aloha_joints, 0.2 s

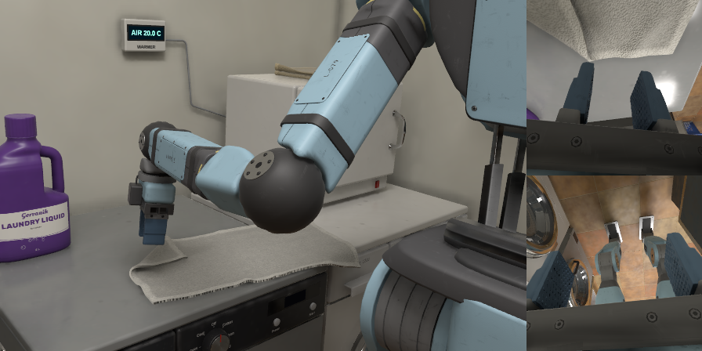R joints 34 -8 -38 78 16 -110 41, 589 34 1031, 0 0 -100, 0 -100 0, 94. L joints -49 -9 81 107 39 -91 -99, -214 632 945, -13 -2 -99, -36 -93 7, 40. Torso joints 502. Camera -694 -201 1328, 65 72 -27, 75 -66 5
[-0.850, -0.149, 1.407, 1.863, 0.688, -1.597, -1.727, 0.43, 0.602, -0.139, -0.656, 1.366, 0.275, -1.919, 0.721, 1.00, 0.502]

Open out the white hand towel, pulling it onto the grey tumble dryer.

[-0.790, -0.131, 1.437, 1.847, 0.668, -1.643, -1.605, 0.43, 0.602, -0.140, -0.657, 1.364, 0.275, -1.919, 0.721, 1.00, 0.502]
